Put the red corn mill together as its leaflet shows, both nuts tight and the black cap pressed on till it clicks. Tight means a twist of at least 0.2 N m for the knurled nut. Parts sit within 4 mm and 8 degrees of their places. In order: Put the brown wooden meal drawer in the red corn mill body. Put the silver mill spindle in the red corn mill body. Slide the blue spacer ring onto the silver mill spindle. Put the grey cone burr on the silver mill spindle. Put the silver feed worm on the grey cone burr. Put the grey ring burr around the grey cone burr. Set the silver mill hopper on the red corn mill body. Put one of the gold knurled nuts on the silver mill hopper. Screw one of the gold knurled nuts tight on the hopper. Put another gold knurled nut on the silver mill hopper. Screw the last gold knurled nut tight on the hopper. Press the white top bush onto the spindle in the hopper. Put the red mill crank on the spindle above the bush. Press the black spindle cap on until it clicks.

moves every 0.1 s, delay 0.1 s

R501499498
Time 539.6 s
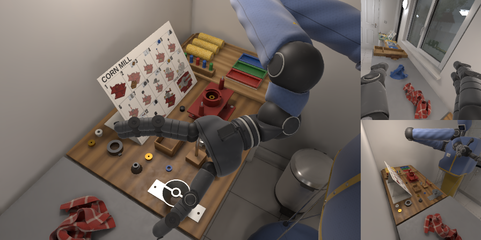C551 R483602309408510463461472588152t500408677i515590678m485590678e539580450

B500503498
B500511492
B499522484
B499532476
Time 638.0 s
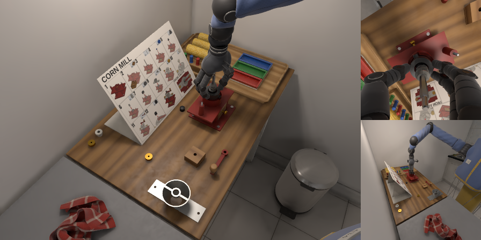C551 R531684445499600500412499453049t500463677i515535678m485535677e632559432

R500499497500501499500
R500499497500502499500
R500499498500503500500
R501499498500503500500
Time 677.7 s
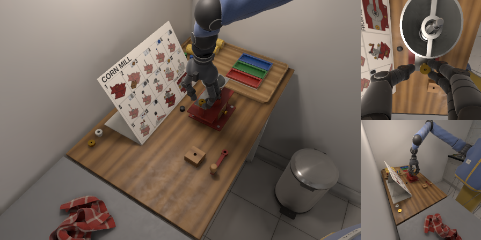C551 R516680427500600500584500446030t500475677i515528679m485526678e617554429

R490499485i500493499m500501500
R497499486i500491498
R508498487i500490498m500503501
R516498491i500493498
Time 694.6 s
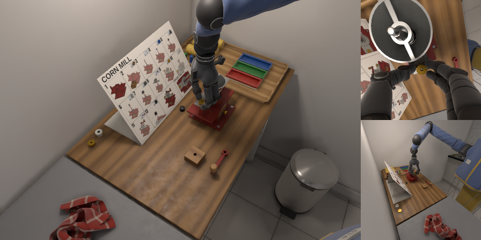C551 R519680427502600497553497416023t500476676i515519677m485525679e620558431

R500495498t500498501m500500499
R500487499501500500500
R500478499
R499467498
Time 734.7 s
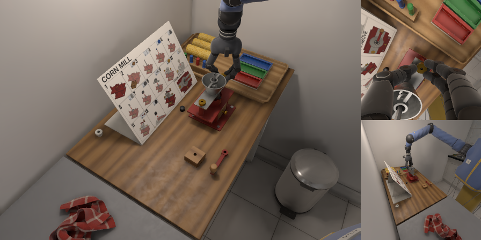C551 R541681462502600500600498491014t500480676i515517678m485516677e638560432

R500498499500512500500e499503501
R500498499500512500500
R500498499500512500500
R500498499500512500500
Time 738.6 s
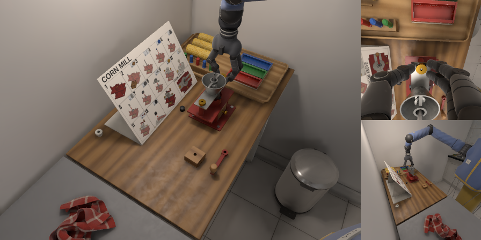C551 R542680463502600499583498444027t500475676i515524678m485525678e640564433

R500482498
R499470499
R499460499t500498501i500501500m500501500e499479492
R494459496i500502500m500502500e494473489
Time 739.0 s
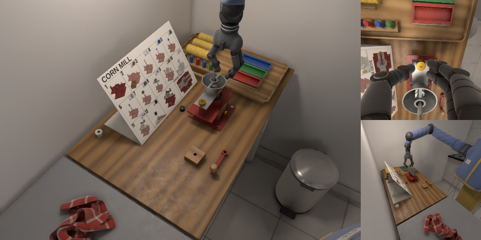C551 R542674463502600499583498444027t500475676i515524678m485524678e641561432

R486463493500501500500t500498500e486478491
R475469488500503499500m500501500e474476490
R464472484501504499500e464472488
R456473481501505499500e459478489
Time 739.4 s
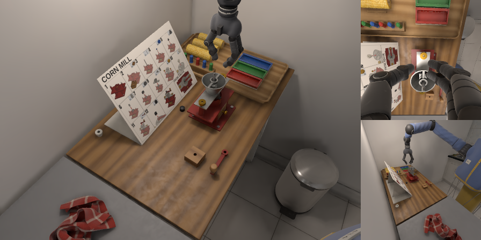C551 R536658461501600499582498443031t500473676i515526678m485526678e636549427

R454474480501507500500e460487492
R455476479501509500500e459482487
R455477480501510500500e457479483
R454478479501510500500e457485485
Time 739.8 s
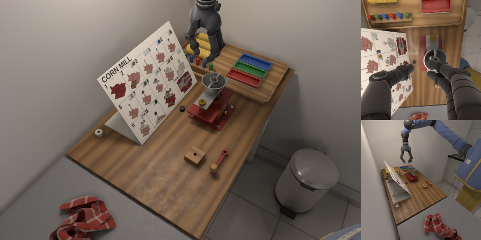C551 R517648453502600500576498435031t500472676i515526678m485526678e618539421

R453478479501511501500e458493488
R453479479501511501500e458493487
R454480479501511500500e455487479
R453480478502511500500e454488477
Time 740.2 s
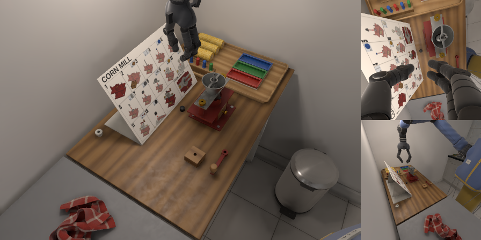C551 R497639445502600501564499423031t500472676i515526678m485526678e600533415

R452481478502511501500e455496480
R452483479501511501500e455499480
R452484479501511501500e452494472
R451486478502511501500e451496471
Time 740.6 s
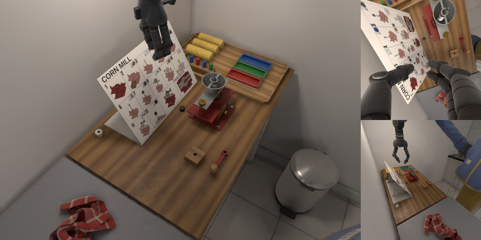C551 R474630436502600502549501413031t500472676i515526678m485526678e575527401

R451487477502511501500
R451491477502511501500e449510475
R450494479502511501500e449507467
R450499478502511501500e448512466
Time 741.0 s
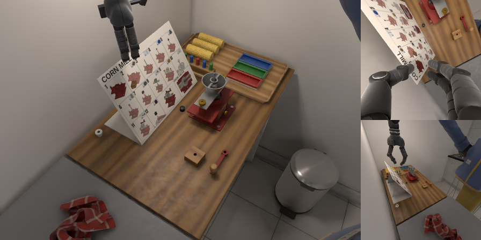C551 R455626428502600504535502406031t500472676i515526678m485526678e560528392

R451505477502511501500e449521471
R455517479501511501500e453530479
R460528482501511501500
R468538486502511501500
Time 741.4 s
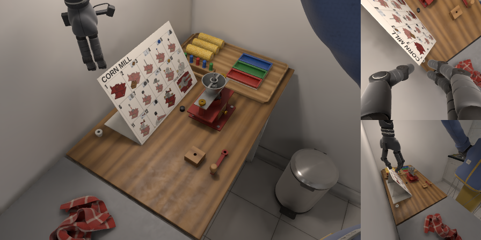C551 R434629419503600505519504402031t500472676i515526678m485526678e539535379

R476545489502511502500
R484549492502511502500
R490551494502511502500
R494553495501510501500
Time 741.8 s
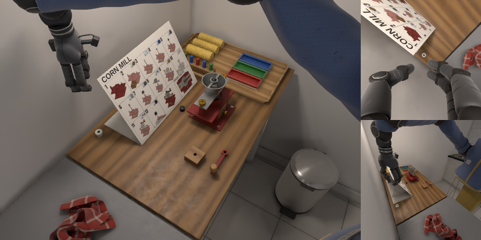C551 R423648415503600506502506400031t500472676i515526678m485526678e528550379

R497553496501508501500
R498552497501507501500e494532512
R499549498501505501500
R500543498501503501500
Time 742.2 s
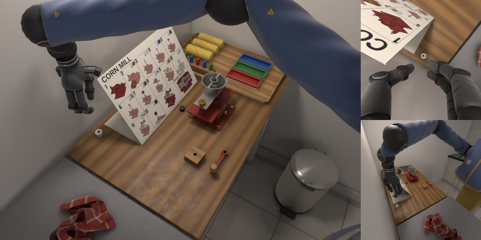C551 R420671414503600507489507401031t500472676i515526678m485526678e525563384

R500535499e497531511
R500530499500501501500e497528509
R501530499500501501500
R501521499
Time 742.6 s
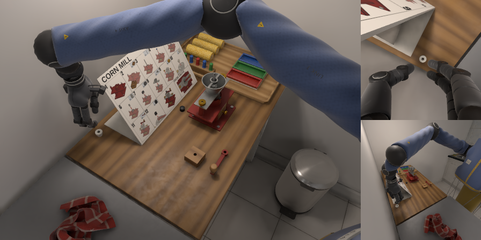C551 R420688414502600507486508401031t500472676i515526678m485526678e524574389

R501509498
hold
hold
R500498499
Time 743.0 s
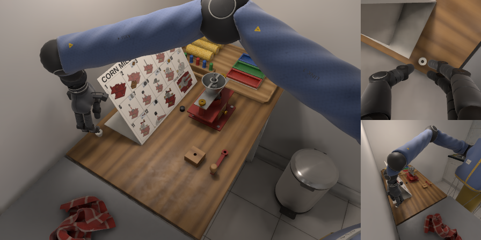C551 R420694414502600508485508401031t500472676i515526678m485526678e524578390

hold
R500501499
R501507498
R501513498
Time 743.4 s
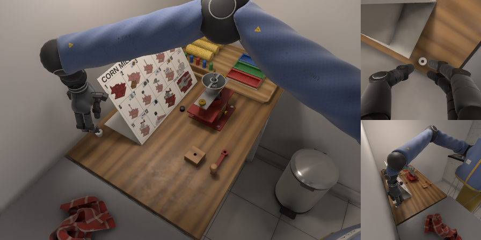C551 R420694414502600508485508401031t500472676i515526678m485526678e524578390

R501520499
R500524499
R500522499
R501517499
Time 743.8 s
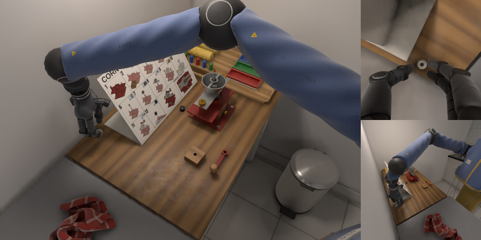C551 R420703414502600507485508401031t500472676i515526678m485526678e523583391

R501510499
R501507499
hold
R500501499
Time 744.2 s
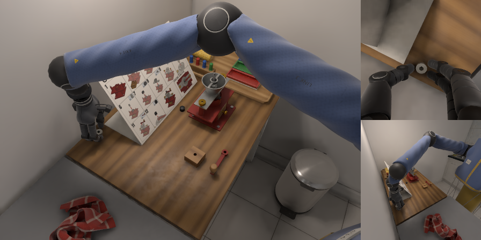C551 R420709414502600508485508401031t500472676i515526678m485526678e522587392

Ri500499500m500499500
Rt500504500i500495500m500495500
hold
Rt500504500i500495500m500495500
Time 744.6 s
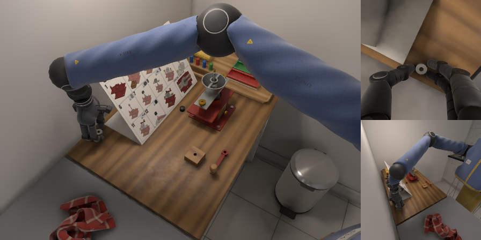C551 R420709414502600508485508401027t500474676i515524678m485524678e522587392

Rt500504500i500495500m500495500
Rt500504500i500495500m500495500
Rt500499500i500495500m500499500
Rt500502499i500498499m500498499
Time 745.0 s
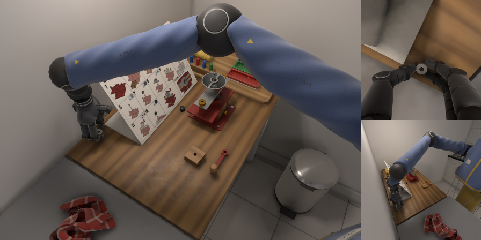C551 R420709414502600508485508401019t500477677i515519679m485519679e522587392

Rt500505498i500497498m500496498
Rt500508497i500497498m500495498
Rt500506498m500497499
Rm500497499
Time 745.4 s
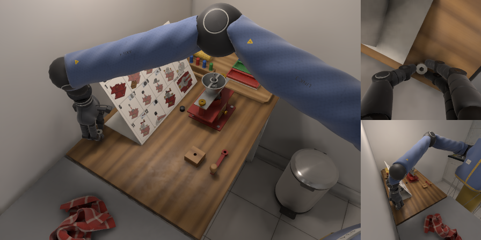C551 R420709414502600508485508401018t500478676i515519678m485518678e522587392

Ri500496499
hold
hold
hold
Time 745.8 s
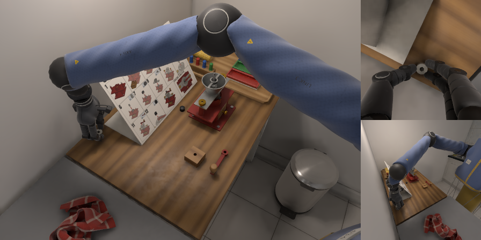C551 R420709414502600508485508401018t500479676i515519678m485518678e522587392

hold
R501498499
hold
R501499499
hold
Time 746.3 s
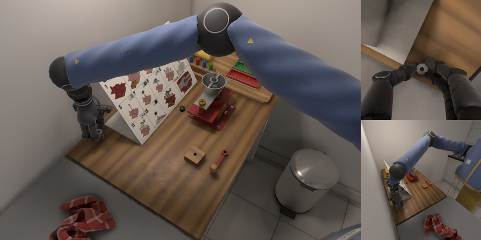C551 R420709414502600508485508401017t500479676i515519678m485518678e523587392

Rt500504499i500494498
hold
R500494498
R500488496500499499500
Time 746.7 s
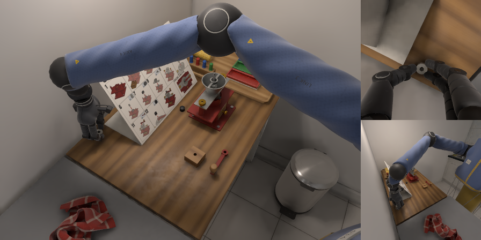C551 R420709414502600508485508401017t500478676i515519678m485518678e523587392

R500484489
R501484479500499500500
R507480470500498500500e505482500
R515474464500497500500e511473503
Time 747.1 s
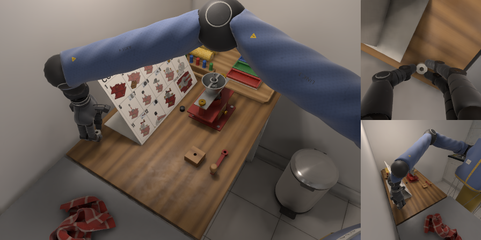C551 R421703408502600508487508401017t500478676i515519678m485518678e523583391

R524470464500495500500
R531467468499493499500t500506498m500497499
R536466474499492499500i500494498m500496499
R538466479499492499500t500507498
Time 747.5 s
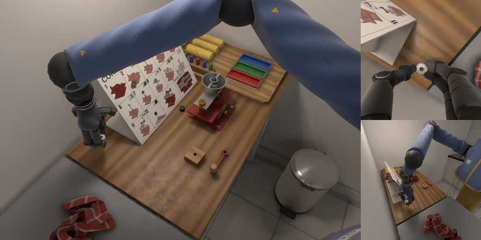C551 R431690394501600509495509400017t500478676i515519678m485518678e532569395

R540465486499491499500
R543465491498491499500e537470516
R544466497498491499500
R545467502499491499500
